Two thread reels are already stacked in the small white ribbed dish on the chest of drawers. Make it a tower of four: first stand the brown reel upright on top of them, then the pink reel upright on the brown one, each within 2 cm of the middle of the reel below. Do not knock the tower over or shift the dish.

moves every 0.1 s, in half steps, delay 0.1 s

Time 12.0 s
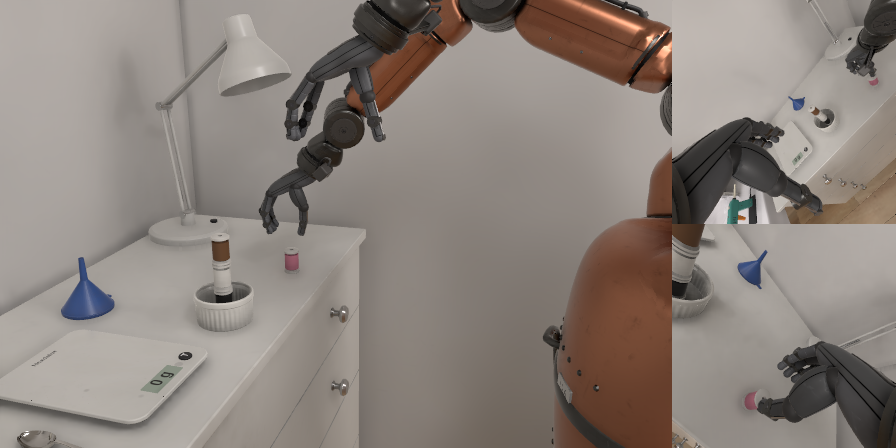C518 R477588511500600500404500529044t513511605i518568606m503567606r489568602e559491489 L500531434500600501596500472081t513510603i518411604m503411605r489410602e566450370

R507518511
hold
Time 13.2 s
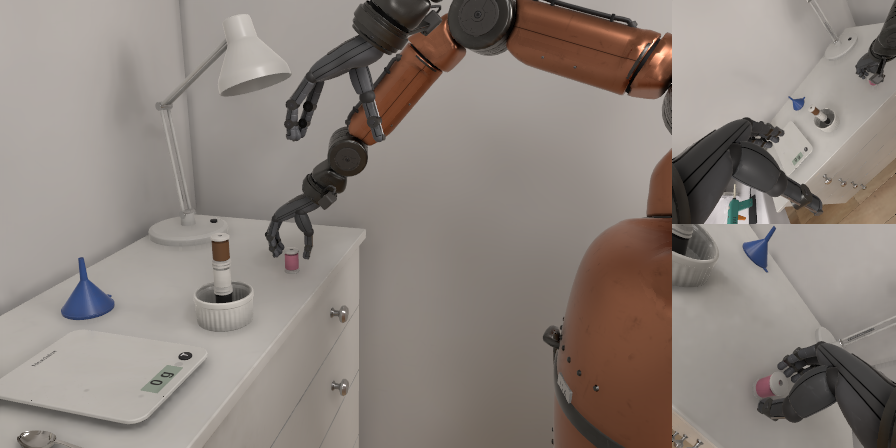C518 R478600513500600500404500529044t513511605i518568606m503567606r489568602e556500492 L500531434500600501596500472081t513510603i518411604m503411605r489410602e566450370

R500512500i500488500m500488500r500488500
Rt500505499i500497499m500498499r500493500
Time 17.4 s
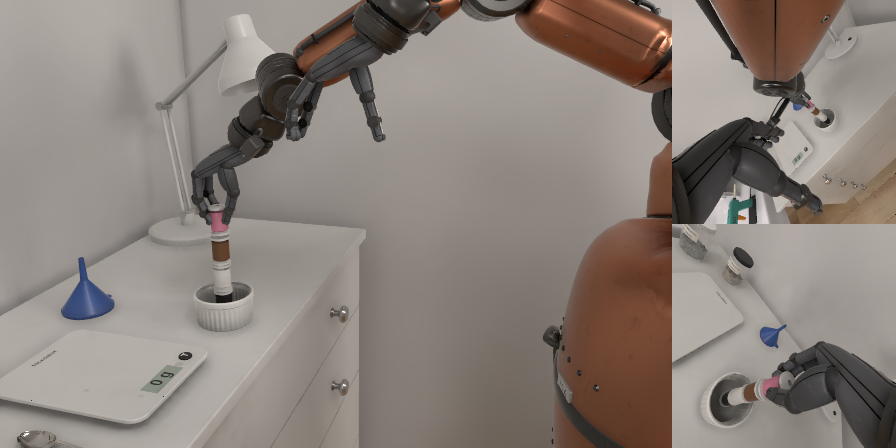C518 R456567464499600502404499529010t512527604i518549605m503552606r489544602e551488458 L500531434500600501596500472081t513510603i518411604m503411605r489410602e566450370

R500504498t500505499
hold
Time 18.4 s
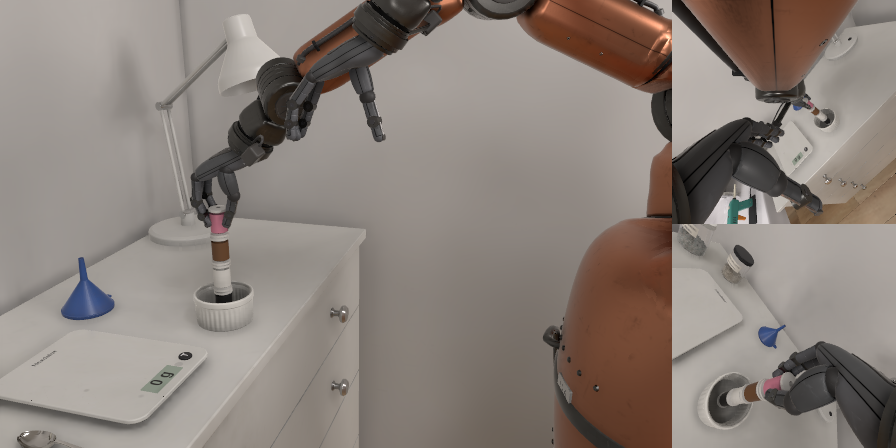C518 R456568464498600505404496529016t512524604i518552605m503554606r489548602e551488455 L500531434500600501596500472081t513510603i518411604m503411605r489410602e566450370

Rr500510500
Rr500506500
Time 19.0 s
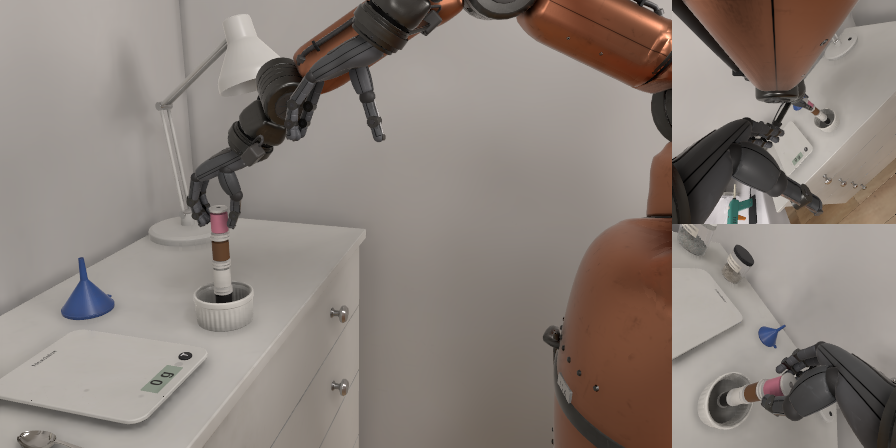C518 R456568464498600505404496529032t512517604i518562605m503562605r489562602e551488455 L500531434500600501596500472081t513510603i518411604m503411605r489410602e566450370

R500460500t500477499m500523500
R504450503
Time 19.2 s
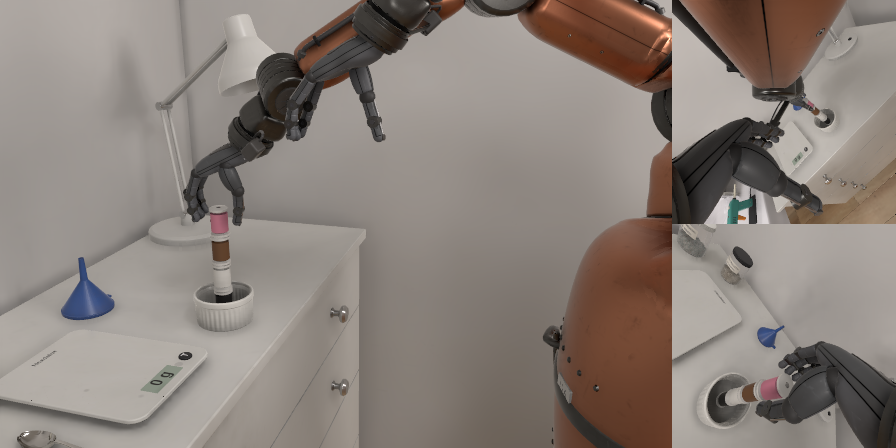C518 R456566464498600505404496529060t513503605i518576606m503576606r489577603e551487455 L500531434500600501596500472081t513510603i518411604m503411605r489410602e566450370

R516446516i500505499
R532448530
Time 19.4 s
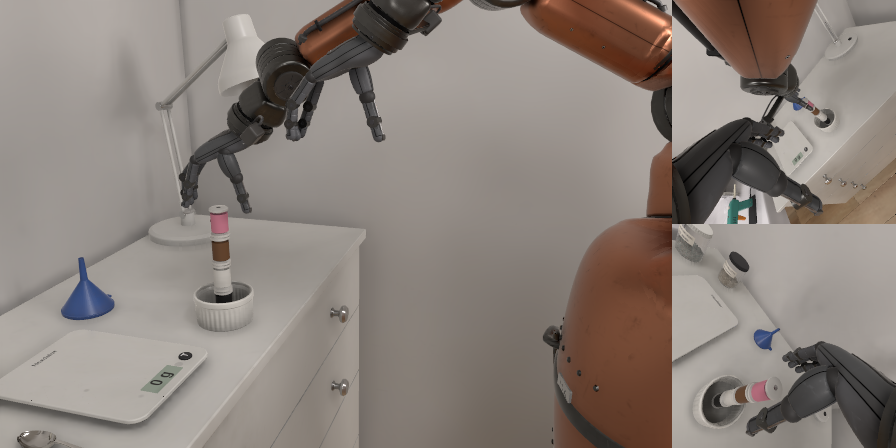C518 R456560464498600505404496529081t513491604i518587605m503588605r489589602e553484456 L500531434500600501596500472081t513510603i518411604m503411605r489410602e566450370

R549456548
R560466559
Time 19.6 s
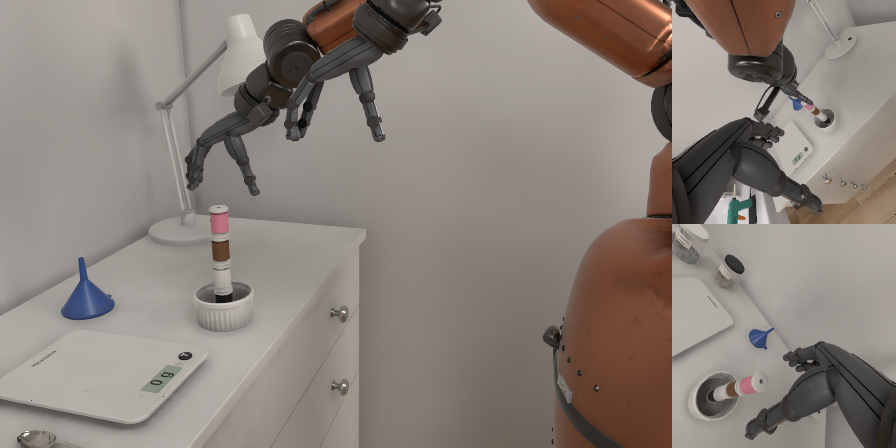C518 R460555467498600505404496529081t513490603i518588605m503589605r489590602e556479458 L500531434500600501596500472081t513510603i518411604m503411605r489410602e566450370

R563478562
R558486557
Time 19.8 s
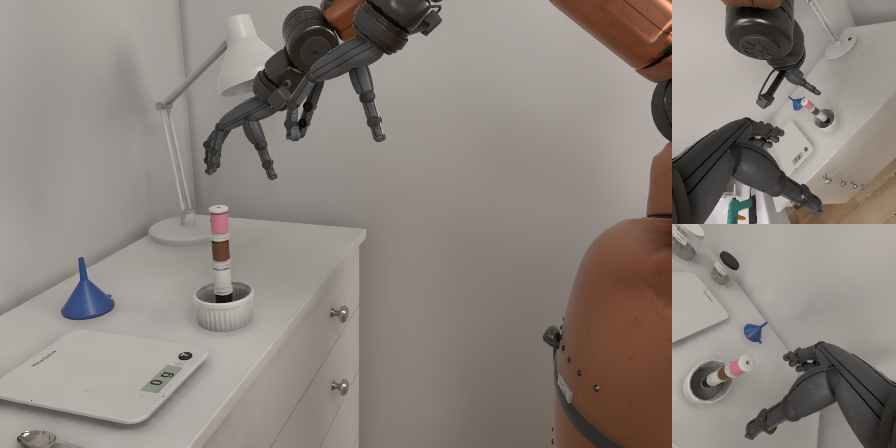C518 R466551474497600505404496529081t513490603i518587605m503590605r489590602e562473462 L500531434500600501596500472081t513510603i518411604m503411605r489410602e566450370

R544492545
R530494530
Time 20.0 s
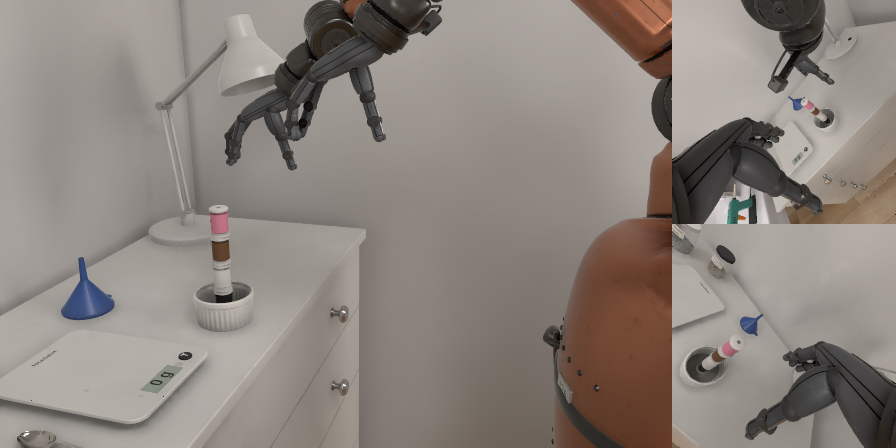C518 R472549480497600505404496529081t513490603i518587605m503590605r489590602e566468466 L500531434500600501596500472081t513510603i518411604m503411605r489410602e566450370

R516498514
hold
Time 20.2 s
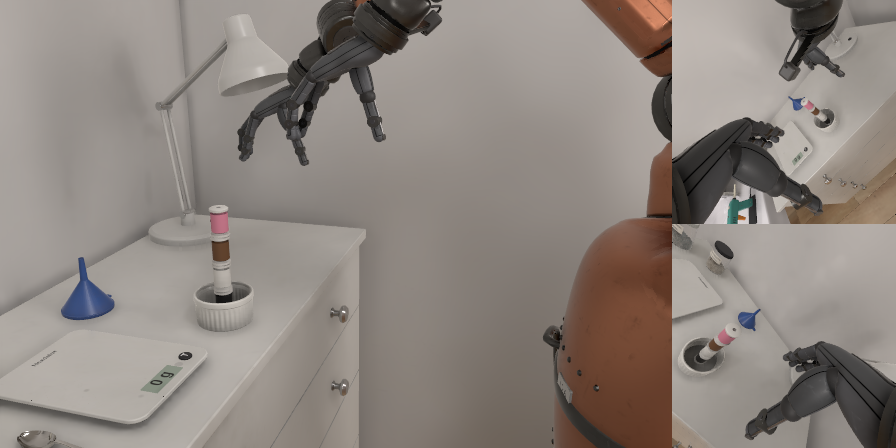C518 R476548484497600506404496529081t513490603i518587605m503590605r489590602e569466468 L500531434500600501596500472081t513510603i518411604m503411605r489410602e566450370

hold
hold
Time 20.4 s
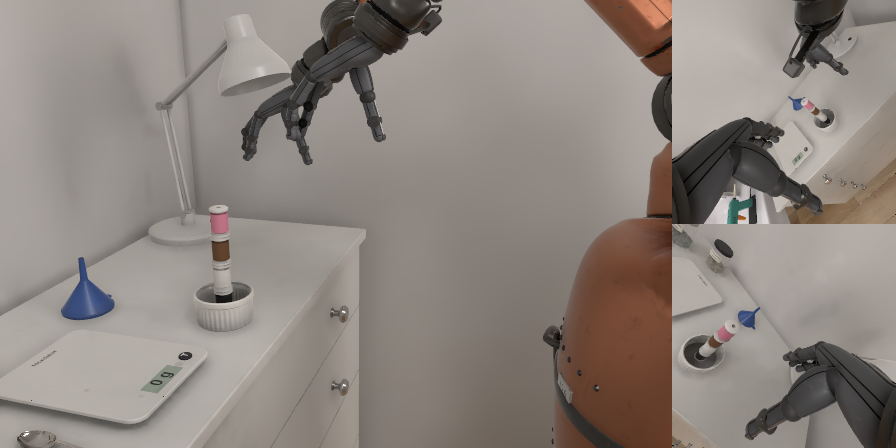C518 R477549484498600506404496529081t513490603i518587605m503590605r489590602e569466468 L500531434500600501596500472081t513510603i518411604m503411605r489410602e566450370

R500498500
hold
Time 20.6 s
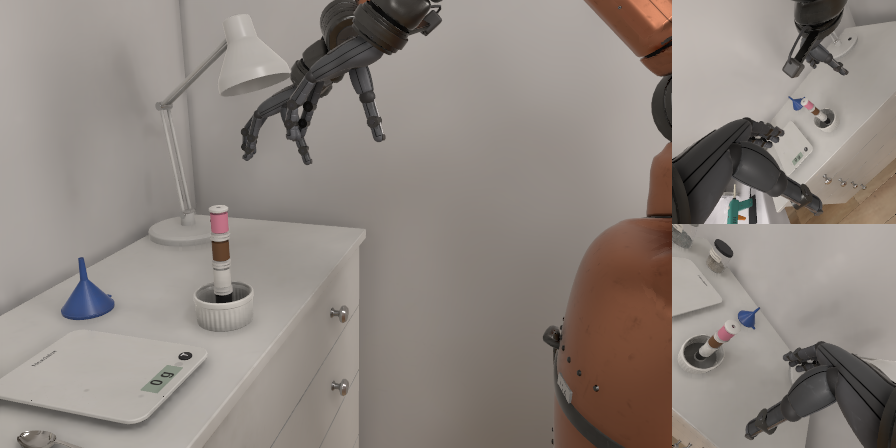C518 R476549484498600506404496529081t513490603i518587605m503590605r489590602e569466468 L500531434500600501596500472081t513510603i518411604m503411605r489410602e566450370

hold
hold
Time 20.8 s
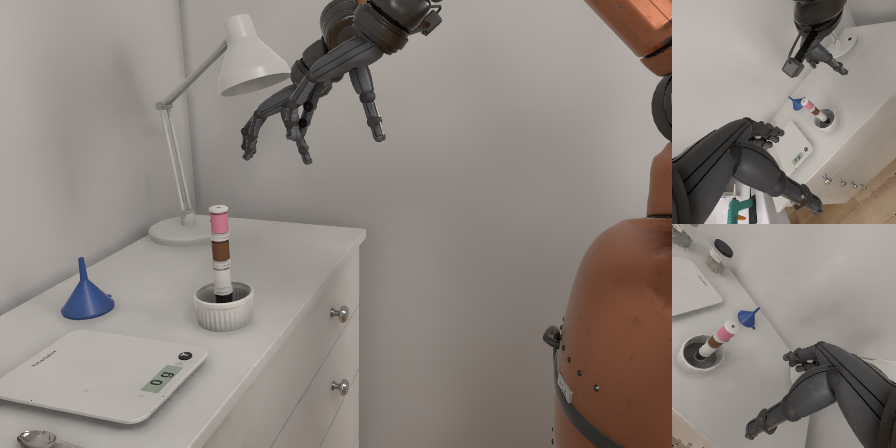C518 R476548484498600506404496529081t513490603i518587605m503590605r489590602e569466468 L500531434500600501596500472081t513510603i518411604m503411605r489410602e566450370

hold
hold
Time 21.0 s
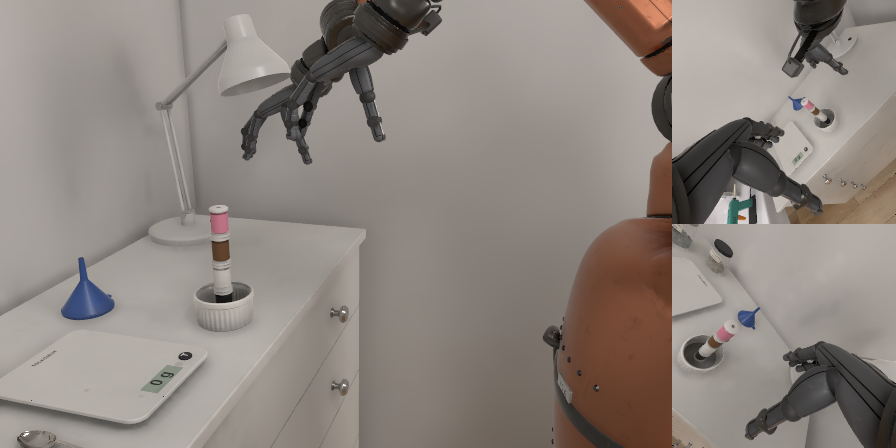C518 R476548484498600506404496529081t513490603i518587605m503590605r489590602e569466468 L500531434500600501596500472081t513510603i518411604m503411605r489410602e566450370

done
